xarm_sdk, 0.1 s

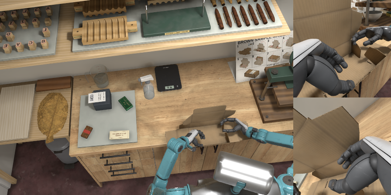R 498 -106 92, -4 99 -10, 99 2 -16, 38, tips 15 20 124, 21 73 125, 4 73 124. L 414 41 106, -14 -60 -79, -94 34 -9, 30, tips 15 -24 124, 21 -69 126, 4 -69 125. Base. Camera -240 290 1676, 54 2 -84, -8 -99 -8
right.set_servo_cartesian([497.5, -105.7, 92.4, -122.6, -79.0, 34.5])
right.set_gripper_position(333)
right.move_thumb(15.3, 20.4, 124.2)
right.move_index(21.0, 73.2, 125.0)
right.move_middle(4.2, 72.9, 124.4)
left.set_servo_cartesian([413.9, 40.8, 106.5, -173.5, -37.3, -114.1])
left.set_gripper_position(264)
left.move_thumb(15.3, -24.5, 124.2)
left.move_index(21.0, -69.1, 125.6)
left.move_middle(4.1, -69.4, 125.2)
base.move(0.0, 0.0, 0.0)

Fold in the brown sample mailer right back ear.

right.set_servo_cartesian([496.3, -107.0, 84.4, -119.1, -77.5, 30.9])
right.set_gripper_position(338)
right.move_thumb(15.3, 19.8, 123.9)
right.move_index(21.0, 73.3, 125.0)
right.move_middle(1.8, 75.1, 124.6)
left.set_servo_cartesian([402.7, 37.0, 94.5, -177.5, -43.0, -105.3])
left.set_gripper_position(268)
left.move_thumb(15.4, -24.1, 124.3)
left.move_index(21.0, -69.3, 125.7)
left.move_middle(4.1, -69.1, 125.7)
base.move(0.0, 0.1, 0.0)
